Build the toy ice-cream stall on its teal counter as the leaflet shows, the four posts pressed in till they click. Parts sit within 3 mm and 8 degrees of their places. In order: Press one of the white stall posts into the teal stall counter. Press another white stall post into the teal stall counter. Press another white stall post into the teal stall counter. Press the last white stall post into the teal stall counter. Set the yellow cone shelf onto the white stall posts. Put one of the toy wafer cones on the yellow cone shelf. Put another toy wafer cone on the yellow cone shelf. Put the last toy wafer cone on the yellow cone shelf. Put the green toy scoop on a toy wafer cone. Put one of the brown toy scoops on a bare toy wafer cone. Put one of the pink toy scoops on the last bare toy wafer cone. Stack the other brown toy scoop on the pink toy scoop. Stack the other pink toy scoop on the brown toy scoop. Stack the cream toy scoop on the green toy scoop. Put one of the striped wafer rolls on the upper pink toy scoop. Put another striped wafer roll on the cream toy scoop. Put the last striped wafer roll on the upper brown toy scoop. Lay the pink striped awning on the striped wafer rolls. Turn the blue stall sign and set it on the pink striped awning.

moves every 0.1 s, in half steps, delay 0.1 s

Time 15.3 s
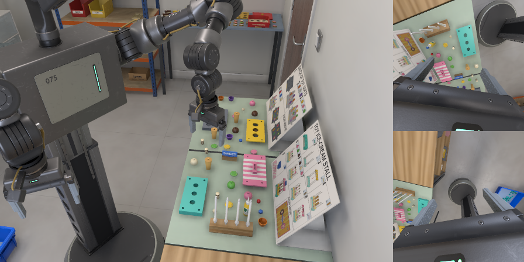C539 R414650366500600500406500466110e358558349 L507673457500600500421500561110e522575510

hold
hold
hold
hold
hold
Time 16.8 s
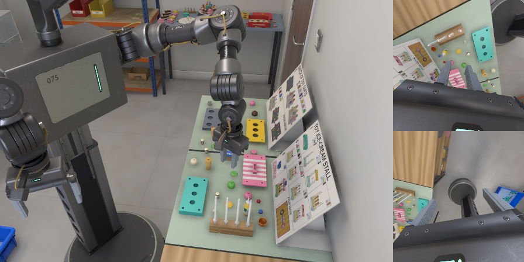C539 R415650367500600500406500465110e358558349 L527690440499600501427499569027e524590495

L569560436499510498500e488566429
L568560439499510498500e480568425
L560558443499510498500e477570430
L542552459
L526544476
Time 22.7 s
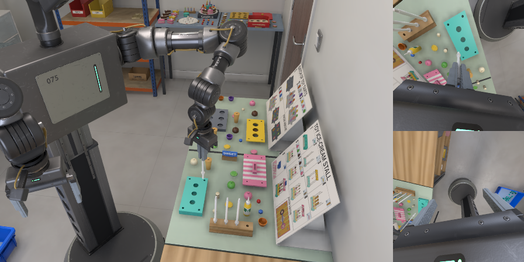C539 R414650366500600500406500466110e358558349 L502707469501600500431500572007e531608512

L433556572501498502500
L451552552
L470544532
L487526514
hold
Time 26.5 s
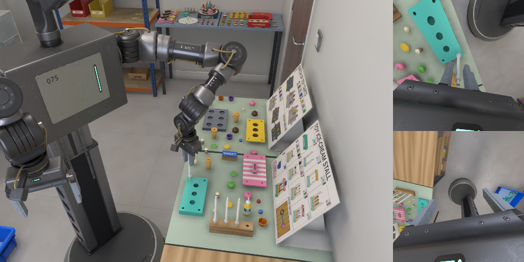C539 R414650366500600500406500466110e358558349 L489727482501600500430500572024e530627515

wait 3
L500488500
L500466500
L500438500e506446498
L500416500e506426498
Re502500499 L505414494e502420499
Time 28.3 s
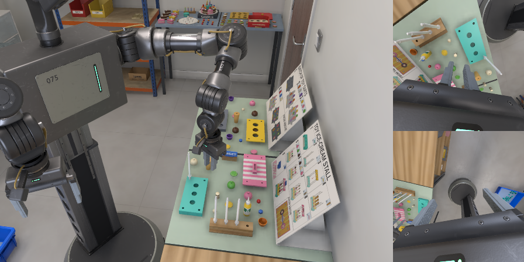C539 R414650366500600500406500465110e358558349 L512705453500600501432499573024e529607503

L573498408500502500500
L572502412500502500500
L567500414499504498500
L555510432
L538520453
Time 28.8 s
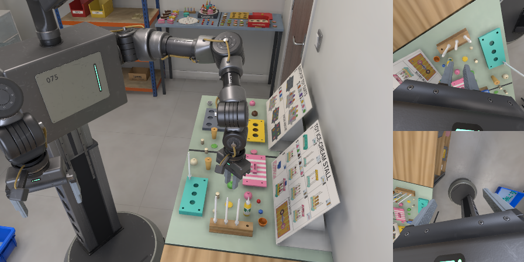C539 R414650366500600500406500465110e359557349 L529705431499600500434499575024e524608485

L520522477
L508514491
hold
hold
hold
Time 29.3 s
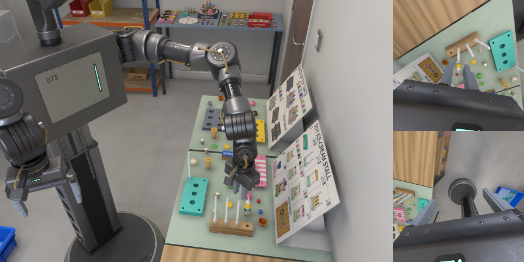C539 R414650366500600500406500465110e359557349 L535708424500600500434500575024e521612477

L500522500
L500546500
L499568502
L500572500
L500570500
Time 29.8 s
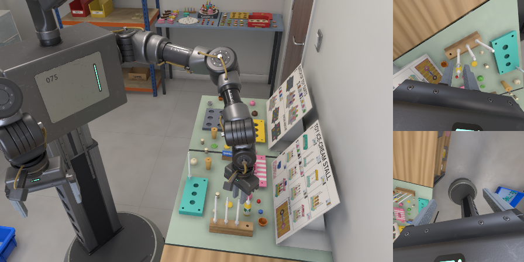C539 R414650366500600500406500466110e359557349 L534716424500600500434500575024e520617476

L500558500
L500532500
hold
L500500500
hold
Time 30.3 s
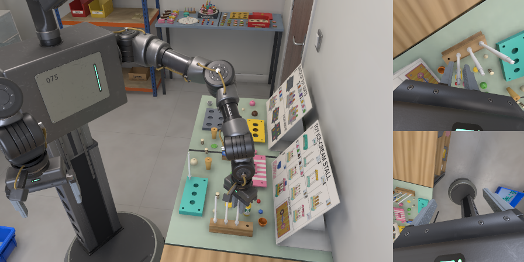C539 R414650366500600500406500466110e359557349 L534727424500600500434500575024e518625474

hold
L500498500500500500476
hold
hold
hold
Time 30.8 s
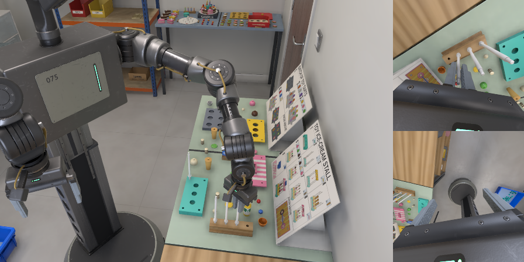C539 R414650366500600500406500465110e359557349 L535727424500600500434500575007e518625474

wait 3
L500500500
hold
hold
L500488500e502486499
L500468500e506472505
L500436500e510450512
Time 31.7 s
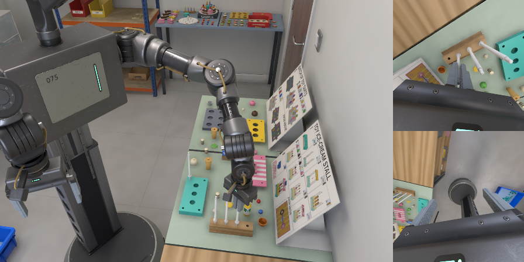C539 R414650366500600500406500465110e359557349 L535726424500600500434500575007e518625474

L499408502e516436518
L497390505e513422523
L495384510501500502500e510418526
L492384515
L490384522
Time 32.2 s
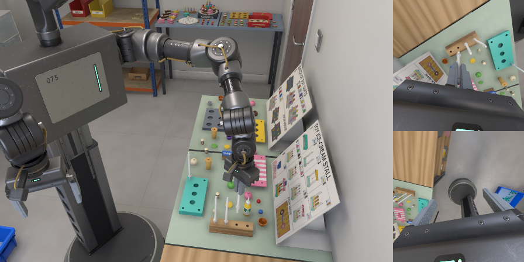C539 R414650366500600500406500465110e358558349 L534705424501600500434501575007e521609479

L486396525
L486416525
L482450530
L477488542501498502500
L471522558
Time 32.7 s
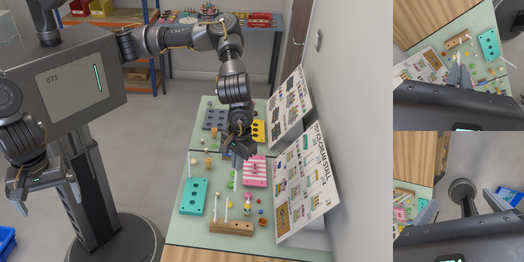C539 R414650366500600500406500465110e359558349 L530682431500600500434500575007e523594488

L463548573500498500500e523520564
L456560584500498500500
L453564589
L452564587501498502500
L452566587502496499500
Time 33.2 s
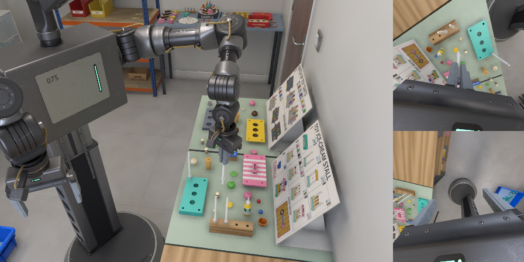C539 R414650367500600500406500465110e358558349 L521695450500600500433501574007e528599503

L452566587
L452564587500498500500e508540556
L452564587
L456564584501498502500
L462562569
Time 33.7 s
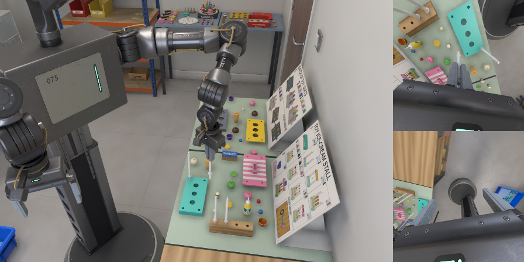C539 R414650366500600500406500466110e358558349 L509711471501600500431501572007e531610517

L474554547500498500500
L488538522
L496518509
hold
L498500501
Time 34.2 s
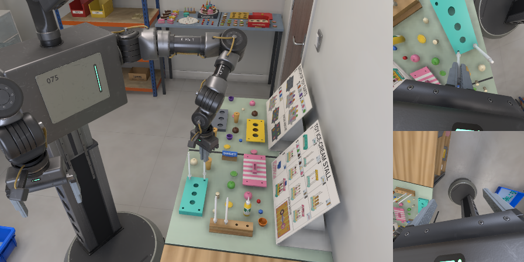C539 R414650366500600500406500466110e358558349 L505720480500600500430500572007e531619524

hold
L500502500
L502506499
L501514498
L501516498
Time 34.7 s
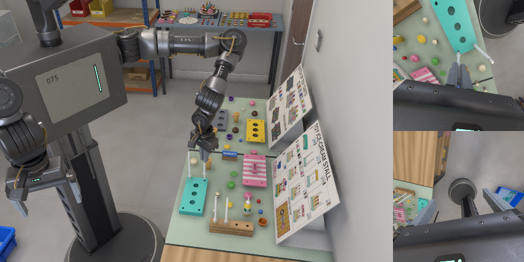C539 R414650366500600500406500465110e358558349 L505721480500600500430500572007e531619524

L500514500
L500512500
L498510501
L500506500
L500502500
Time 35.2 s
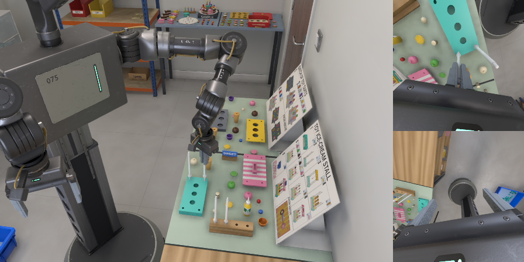C539 R414650366500600500406500465110e358558349 L505724479500600500430500572007e531622523

hold
hold
L500508500
L500516500
L500518500
L500516500
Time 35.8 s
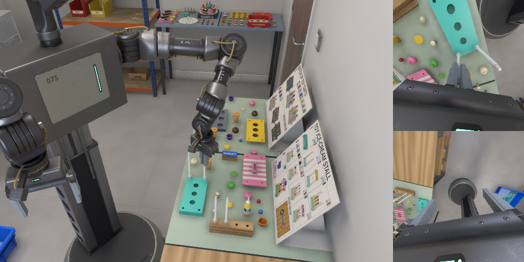C539 R414650366500600500406500465110e358558349 L505726479500600500430500572007e531623523

L500518500e500504494
L500520500e498510492
Le499510496
hold
L501512502
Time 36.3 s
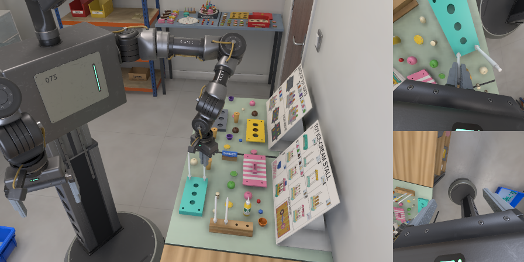C539 R414650367500600500406500465110e359558349 L505726479501600500430500572007e531623523

L501504502
L500502500
hold
hold
hold
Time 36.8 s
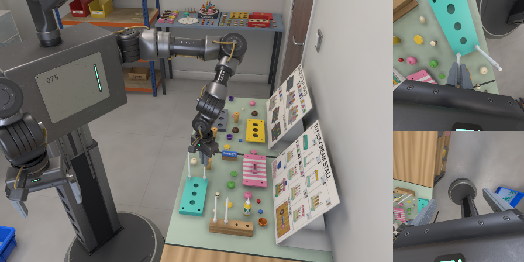C539 R414650366500600500406500466110e359558349 L505726479500600500430500572007e531622523

hold
L500502500500500500517
hold
hold
hold
hold
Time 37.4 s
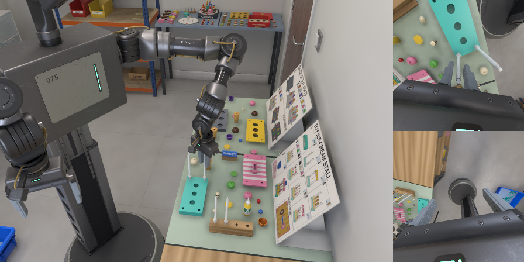C539 R414650366500600500406500466110e359557349 L505726479501600500430500572024e531623523

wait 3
L500488500
L500468500
L500442500
L499418498
L502416493
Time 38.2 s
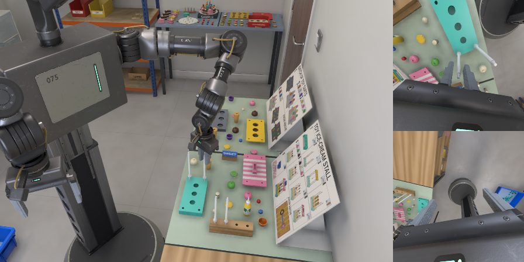C539 R414650366500600500406500465110e359557349 L505722479501600500430500572024e531619524

L506428484
L514454463e500458473
L523478437501502502500
L532492411
L535498400500504500500
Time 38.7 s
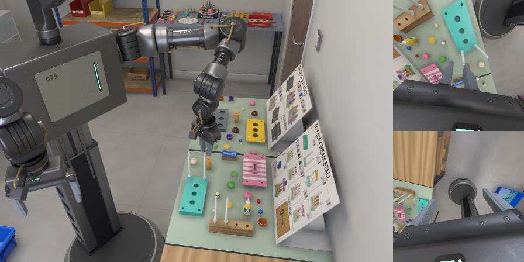C539 R414650367500600500406500465110e359557348 L508706473501600500430500572024e531608520

L538496395500504500500
L538496393
L538498395500502500500e482496411
L538498395
L537498398498504499500
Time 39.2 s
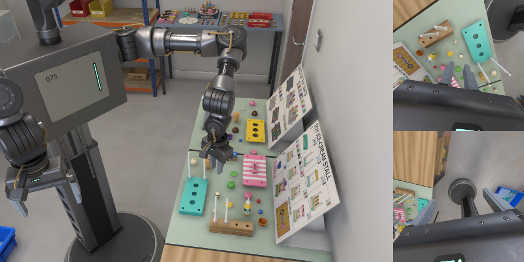C539 R414650366500600500406500465110e359557349 L517705447499600501432499574024e529608499

L534500403
L528510423
L520518448499502498500
L511520474
hold
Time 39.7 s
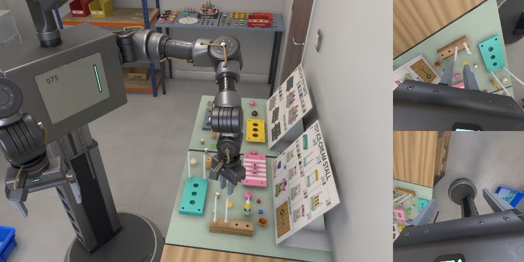C539 R414650366500600500406500466110e358558349 L524707426500600500434500575024e523610481

hold
hold
L500500500
L500504500
L500522500
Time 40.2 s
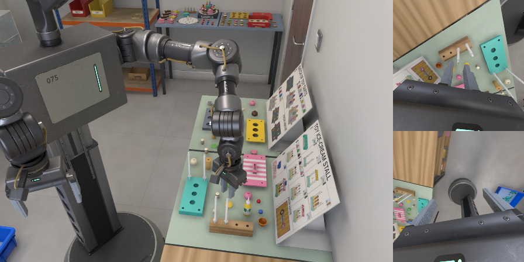C539 R414650367500600500406500465110e358558349 L524708425500600500434500575024e522611480

L500544500
L500566500
L500574500e492546486
L500568500
L500556500500500500500
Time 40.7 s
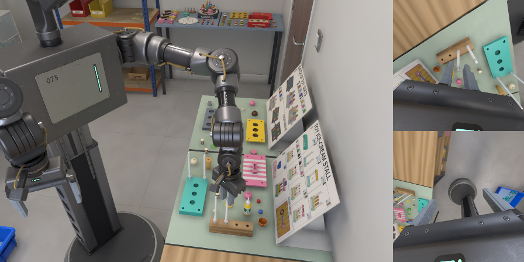C539 R414650366500600500406500466110e358558349 L525720425500600500434500575024e521619478

L500532500
hold
L500500500
hold
hold
L500500500500500500476
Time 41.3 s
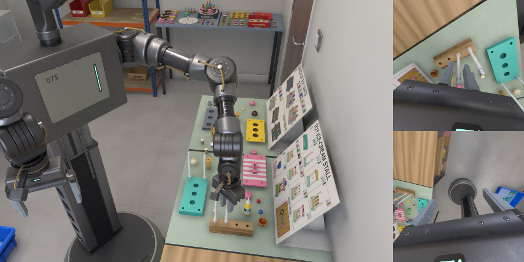C539 R414650366500600500406500465110e359557349 L525727425500600500434500575024e520624476

hold
hold
hold
hold
hold
hold
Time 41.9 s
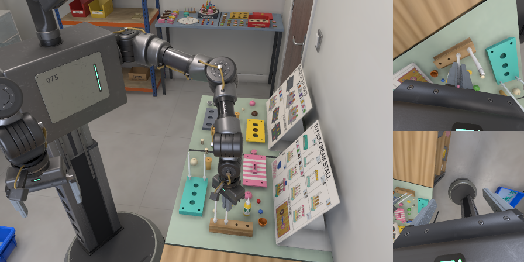C539 R414650366500600500406500465110e359557349 L525727425500600500434500575007e520624476

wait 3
L500488500
L500466500
L500436500
L500408500
L496390501e509420518
L493384504
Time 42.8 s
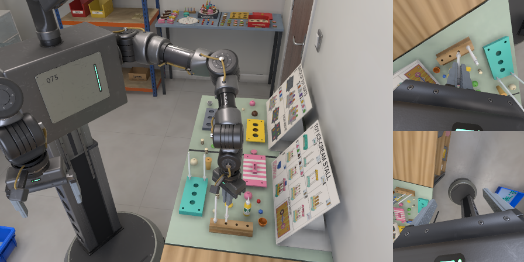C539 R414650366500600500406500465110e359558349 L525716425500600500434501575007e521617478

L487382506
L481384508
L476392511
L467408514501498502500e491424519
L454438520e490434517
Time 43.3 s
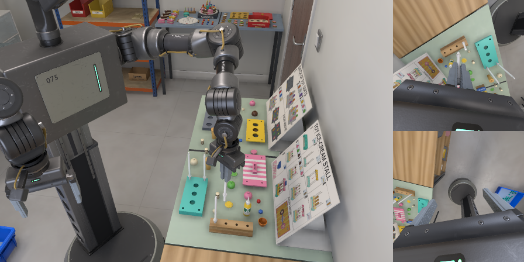C539 R414650366500600500406500466110e359558349 L521688426500600499434501575007e522598484

L441468526
L432508530502498499500
L432546530500496500500
L434574530
L434588530501498502500
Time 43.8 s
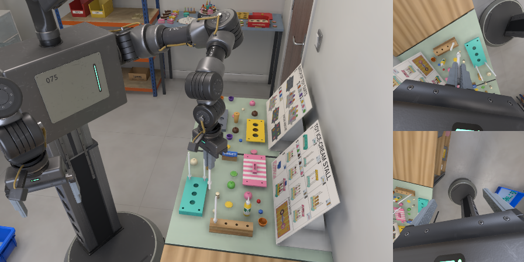C539 R414650367500600500406500465110e358558349 L507684433501600500433501574007e522591487

L434592530501498502500e502562477
L431594528e502574479
L433592528500498500500e500580477
L437592527500498500500
L450582523500498500500
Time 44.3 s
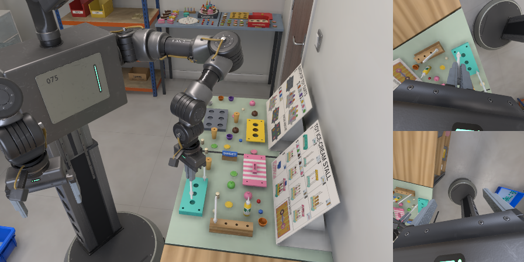C539 R414650366500600500406500466110e358558349 L491706440500600500431500573007e523608483

L467568516
L483542507
L493520504
hold
hold
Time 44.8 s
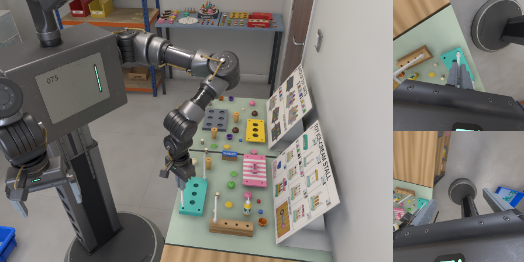C539 R414650366500600500406500465110e358558349 L484720443500600500431500572007e522621479

hold
L500508500
L500514500
L500518500
L500514500
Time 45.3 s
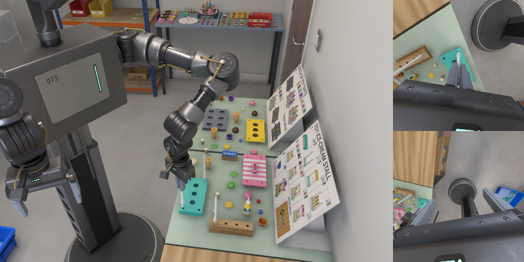C539 R414650366500600500406500465110e358558349 L483722443500600500431500572007e522622479

L500512500
L500510500
hold
hold
L500500500
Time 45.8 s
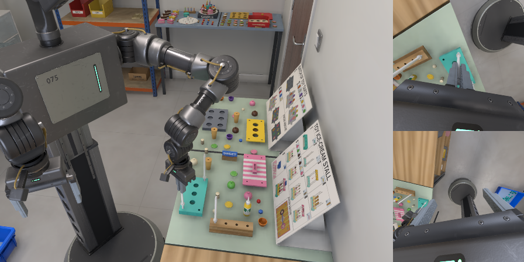C539 R414650366500600500406500465110e358558349 L484725443500600500431500572007e521624479

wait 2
L500508500
L500516500
L500518500
L500516500
L500518500
L500520500
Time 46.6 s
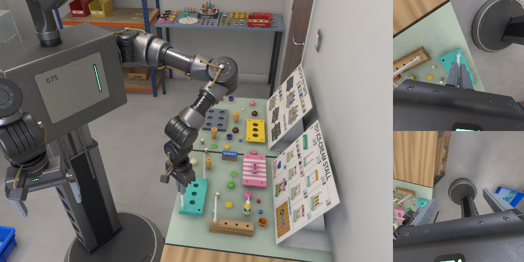C539 R414650367500600500406500465110e358558349 L483726443500600500431500572007e521626479

hold
hold
L500512500
L501502502
hold
hold
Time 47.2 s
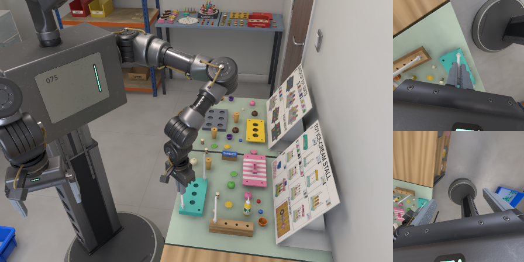C539 R414650367500600500406500465110e358558349 L483726443500600500431500572007e521626479

L500502500
hold
hold
L500502500500500500517
hold
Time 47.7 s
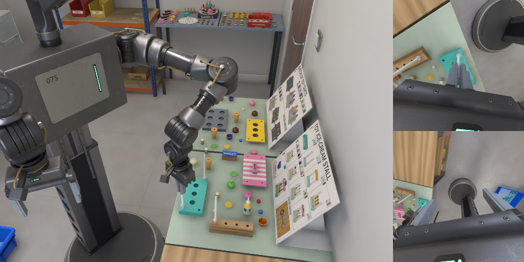C539 R414650367500600500406500466110e358558349 L484726443500600500431500572007e521626479

hold
hold
hold
hold
L500488500
L500468500e504468501
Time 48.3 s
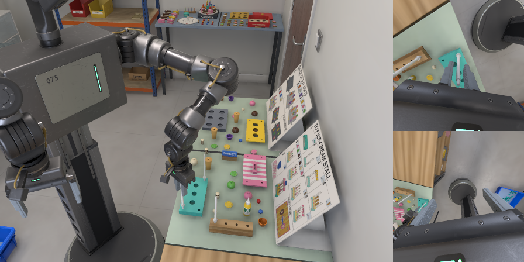C539 R414650366500600500406500465110e358558349 L483726443500600500431500572024e521626479

L500442500e507448504
L500418500e508432506
L505416496500498500500e504432507
L516430491
L536454481501496502500
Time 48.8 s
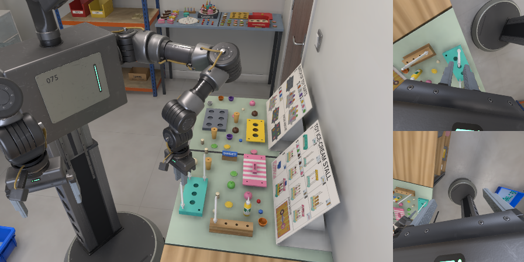C539 R414650366500600500406500465110e358558349 L484710443500600500430501572024e522614480

L560476470501494502500
L583490457500490500500
L594496452500488500500
L594498452500488500500
L588500453499490498500e494496487
